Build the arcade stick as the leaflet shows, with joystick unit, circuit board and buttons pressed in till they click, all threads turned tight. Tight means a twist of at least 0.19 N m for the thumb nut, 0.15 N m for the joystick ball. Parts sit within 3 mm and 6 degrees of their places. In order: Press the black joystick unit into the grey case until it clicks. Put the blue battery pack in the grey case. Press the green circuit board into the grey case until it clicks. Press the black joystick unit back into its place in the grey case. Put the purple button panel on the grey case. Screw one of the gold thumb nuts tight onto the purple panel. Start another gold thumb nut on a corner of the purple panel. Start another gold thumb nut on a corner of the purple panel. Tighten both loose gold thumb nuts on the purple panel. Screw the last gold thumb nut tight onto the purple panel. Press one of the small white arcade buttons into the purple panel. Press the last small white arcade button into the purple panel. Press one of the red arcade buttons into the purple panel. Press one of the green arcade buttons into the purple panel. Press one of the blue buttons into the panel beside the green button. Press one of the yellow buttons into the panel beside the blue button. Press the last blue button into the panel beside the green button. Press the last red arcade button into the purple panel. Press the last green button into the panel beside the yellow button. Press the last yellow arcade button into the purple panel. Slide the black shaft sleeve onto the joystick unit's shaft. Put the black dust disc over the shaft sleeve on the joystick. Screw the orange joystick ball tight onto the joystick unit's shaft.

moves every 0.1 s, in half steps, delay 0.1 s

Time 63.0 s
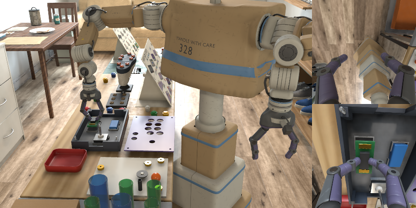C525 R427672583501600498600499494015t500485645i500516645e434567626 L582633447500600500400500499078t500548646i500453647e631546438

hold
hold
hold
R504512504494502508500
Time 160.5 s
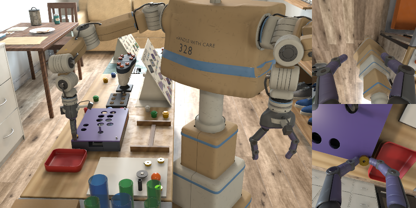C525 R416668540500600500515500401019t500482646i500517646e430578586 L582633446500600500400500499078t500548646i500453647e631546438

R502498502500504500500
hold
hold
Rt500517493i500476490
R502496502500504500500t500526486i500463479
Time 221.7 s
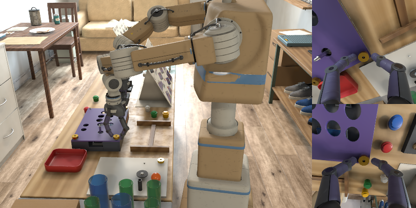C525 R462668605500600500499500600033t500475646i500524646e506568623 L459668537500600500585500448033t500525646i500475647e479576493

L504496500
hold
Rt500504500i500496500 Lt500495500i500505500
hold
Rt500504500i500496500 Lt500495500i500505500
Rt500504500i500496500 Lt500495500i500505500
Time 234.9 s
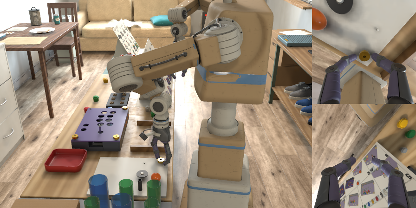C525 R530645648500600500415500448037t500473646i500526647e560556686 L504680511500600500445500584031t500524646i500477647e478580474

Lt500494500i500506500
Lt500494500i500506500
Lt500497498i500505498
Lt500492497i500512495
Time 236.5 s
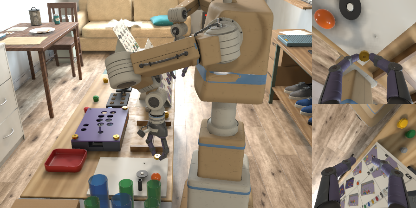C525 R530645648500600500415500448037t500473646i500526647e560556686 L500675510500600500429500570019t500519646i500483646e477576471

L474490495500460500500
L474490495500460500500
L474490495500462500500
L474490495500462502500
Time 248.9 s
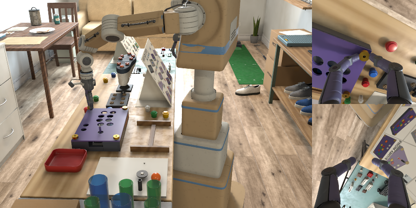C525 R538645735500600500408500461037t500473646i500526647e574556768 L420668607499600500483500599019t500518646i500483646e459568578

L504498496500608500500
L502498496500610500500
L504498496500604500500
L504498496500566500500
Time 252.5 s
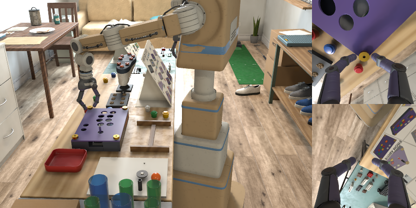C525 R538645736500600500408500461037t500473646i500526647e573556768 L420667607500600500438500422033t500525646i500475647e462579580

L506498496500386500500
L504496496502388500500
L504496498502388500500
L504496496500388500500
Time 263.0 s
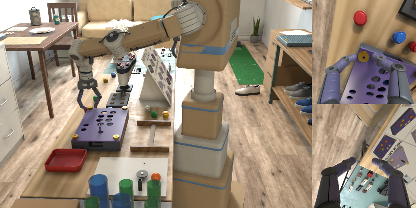C525 R538645735500600500408500461037t500473646i500526647e573556768 L420668607500600500594500535033t500525646i500476647e463584579

Lt500495500i500505500
hold
Lt500495500i500505500
Lt500495500i500505500
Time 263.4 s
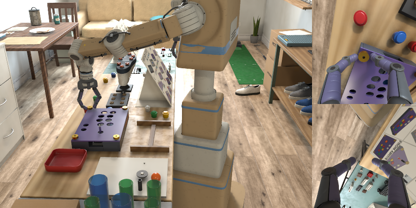C525 R538645736500600500408500461037t500473646i500526647e573556768 L420668607500600500594500535024t500521646i500480647e463584578

Lt500495500i500505500
Lt500498500i500501500
Lt500496498i500508497
Lt500491496i500515494
L504498498500508500500t500487494i500521491
L504496498500544500500t500488495
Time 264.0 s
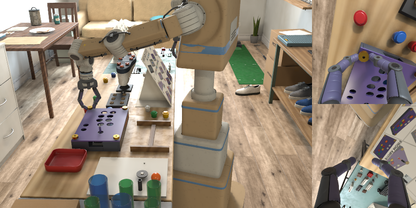C525 R538645735500600500408500461037t500473646i500526647e573556768 L420668607500600500594500534019t500518646i500482646e463584579

L504496498500582500500t500488495
L504496498500602500500
L504494498500608500500
L506494498500604500500
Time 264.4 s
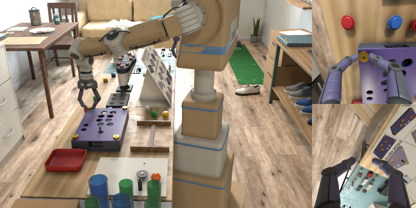C525 R538645735500600500408500461037t500473646i500526647e573556768 L420668607500600500599500486019t500517645i500482646e463582580

L506496498500606500500
L506496498502606500500
L506494498500610500500
L506494498500608500500
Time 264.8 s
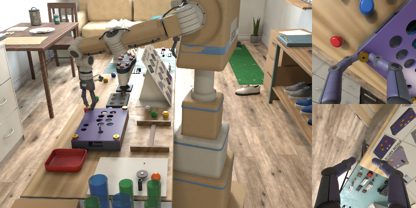C525 R538645735500600500408500461037t500473646i500526647e573556768 L420668607500600500562500421019t500518645i500483646e462581580

L506496498500606500500
L506496498500604502500
L506494498500608502500
L506494496500608500500
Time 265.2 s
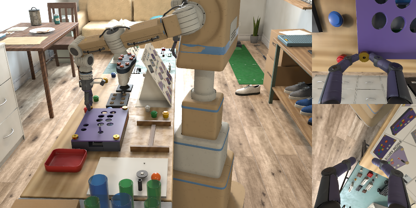C525 R538645735500600500408500461037t500473646i500526647e574556768 L420668607499600500479500402019t500518645i500483646e462580580

L506496496500606500500
L506496496500604500500
L506494496500606500500
L506494496500608502500
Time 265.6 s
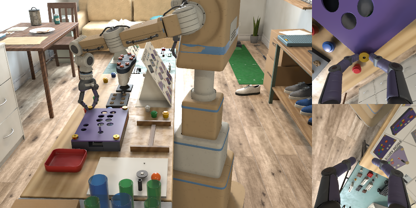C525 R538645736500600500408500461037t500473646i500526647e574556768 L420668607500600501423500436019t500518645i500483646e462579580

L506496496500608502500
L506496496500606500500
L506494496500606500500t500486495i500518493e496484506
L506494496500606502500
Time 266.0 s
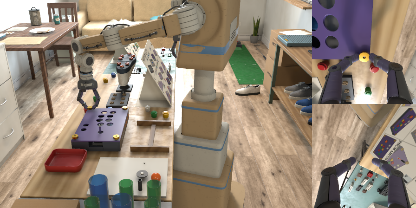C525 R538645735500600500408500461037t500473646i500526647e574556768 L420668607500600501400500509019t500518646i500483646e461578580

L504496496500606502500
L504496496500608500500
L504494498500606500500
L504494498500606502500
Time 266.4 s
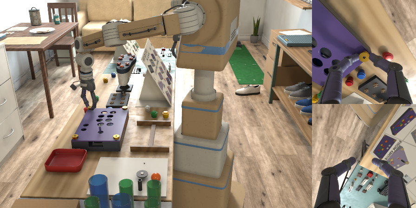C525 R538645735500600500408500461037t500473646i500526647e574556768 L420668607500600501435500576018t500518646i500483646e460574578

L504496496500606502500
L504496496500606500500
L504496496500600500500
L504494498500564500500
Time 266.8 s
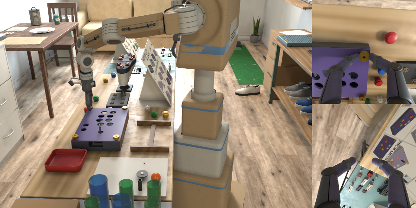C525 R538645735500600500408500461037t500473646i500526647e574556768 L420668607500600500507500600018t500518646i500483646e460571578

hold
hold
hold
L504496496t500493498i500510497
Lt500500499i500501500
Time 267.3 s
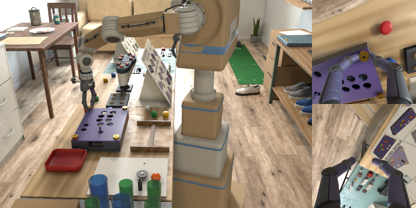C525 R538645736500600500408500461037t500473646i500526647e574556768 L420668607500600500535500594020t500519646i500482647e459570579

Lt500502500i500498500
Lt500504500i500496500
Lt500506500i500494499
hold
hold
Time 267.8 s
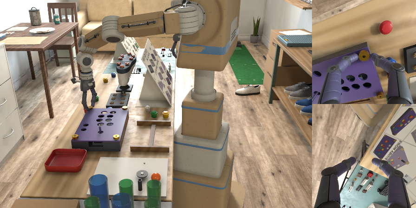C525 R538645735500600500408500461037t500473646i500526647e574556768 L420668607500600500534500594029t500524646i500478647e459569578

hold
L502496498500476500500
L502496498500436500500
L504498496500404500500
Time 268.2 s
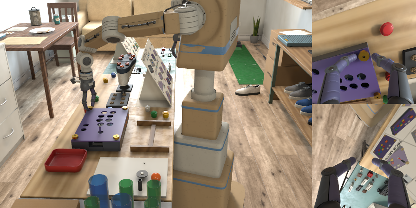C525 R538645736500600500408500461037t500473646i500526647e573556768 L420668607500600500523500597034t500525646i500475646e459570579

L504498496500394500500
L504498496500394500500
L504498496500392500500
L504496496500392500500
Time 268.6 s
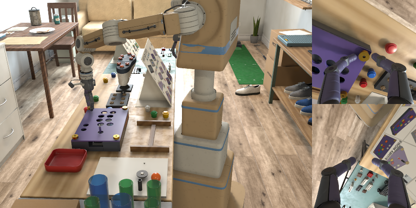C525 R538645736500600500408500461037t500473646i500526647e573556768 L420668607500600500441500581034t500526646i500475646e460574579

L504496496500394500500
L504498496500394500500
L506498496500394500500
L504496498502392500500
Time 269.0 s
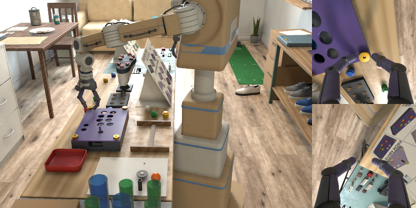C525 R538645736500600500408500461037t500473646i500526647e573556768 L420668607500600500403500526034t500526646i500475646e461576579

L504498496502392500500
L504498496500394500500
L506498496500392498500
L506496498500392498500
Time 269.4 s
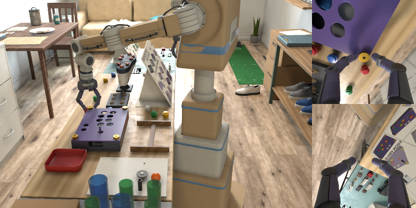C525 R538645735500600500408500461037t500473646i500526647e573556768 L420668607500600500418500442034t500526646i500475646e462579580

L506496496500394500500
L506496496500394500500
L504496496502394500500
L504496496502392500500
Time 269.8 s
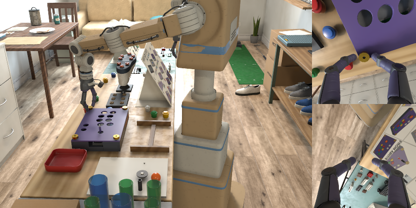C525 R538645736500600500408500461037t500473646i500526647e573556768 L420668607500600500472500404034t500526646i500475646e462580580

L504498496500392500500
L504498496500392500500
L506496498500392500500
L504496496502394500500
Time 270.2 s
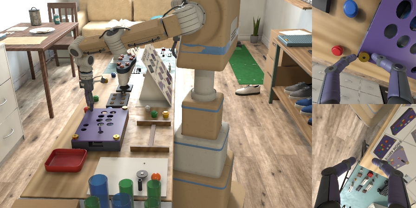C525 R538645736500600500408500461037t500473646i500526647e573556768 L420668607500600500556500417034t500526646i500475646e462581580

L504498496502392500500
L504498496500394500500
L506496498500394500500
L506496498502392500500
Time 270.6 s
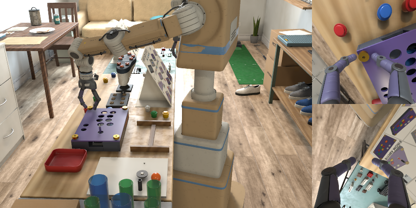C525 R538645735500600500408500461037t500473646i500526647e573556768 L420668607500600500596500471034t500526646i500475646e463582580

L504496496502394500500
L504496496500416500500
L504498496500456500500
hold
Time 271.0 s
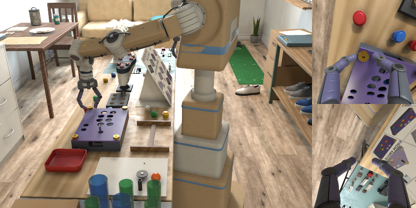C525 R538645735500600500408500461037t500473646i500526647e573556768 L420668607500600500593500536034t500526646i500475646e463584578

hold
hold
Lt500496500i500504500
hold
Lt500496500i500504500
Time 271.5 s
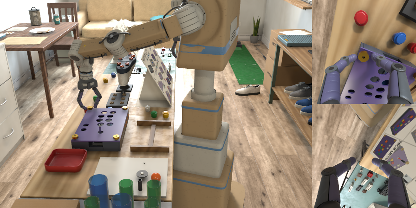C525 R538645735500600500408500461037t500473646i500526647e573556768 L420668607500600500593500537030t500524646i500477646e463584578

Lt500496500i500504500
Lt500496500i500504500
Lt500496500i500504500
Lt500498500i500499500
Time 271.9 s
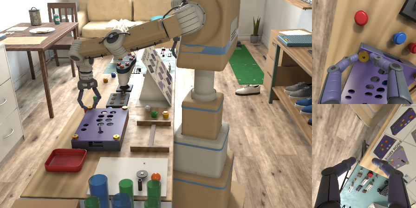C525 R538645735500600500408500461037t500473646i500526647e573556768 L420668607500600500593500537022t500519646i500481647e463584578

Lt500496499i500507498
Lt500491497i500514495
Lt500488495i500520492
L504496496500524500500t500488495
L504496498500566500500t500487495i500519493
L504496498500596500500
L504496498500606500500
